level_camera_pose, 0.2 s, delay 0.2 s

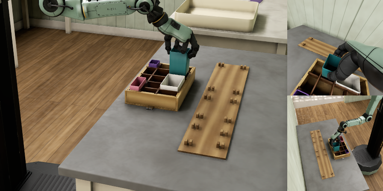R 160 598 1690, 10 94 33, 96 0 -29, 65, tips 19 11 149, 31 95 150, 9 95 150, -14 51 67. Base. Camera 748, 1 42 91, 100 -2 0
R540649673510594533596500471065t500500500i500500500m500500500r500500500 B500500500

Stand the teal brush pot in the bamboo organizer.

R540651673510594533595501470050t501518499i499491499m500491498
